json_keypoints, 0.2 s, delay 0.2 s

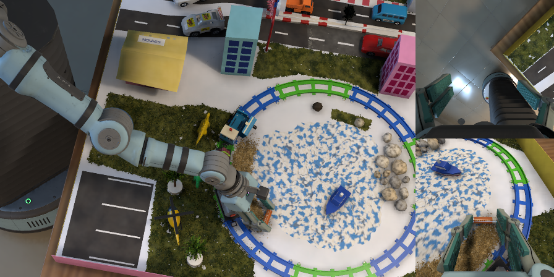R 375 -755 28, 33 -52 -79, -84 -54 0, 48. L 552 213 155, 0 0 -100, 0 -100 0, 120. Camera -81 -1031 1653, 26 29 -92, 81 -58 4
{"right": {"points": [335.2, -692.7, 122.2, 403.3, -736.9, 27.6, 346.1, -773.5, 27.9]}, "left": {"points": [551.6, 212.7, 274.8, 551.6, 142.7, 154.8, 551.6, 282.7, 154.8]}}

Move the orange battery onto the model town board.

{"right": {"points": [334.5, -684.1, 157.5, 399.7, -731.8, 63.5, 347.3, -765.1, 64.5]}, "left": {"points": [552.4, 211.7, 274.4, 552.3, 141.8, 154.4, 552.3, 281.8, 154.4]}}
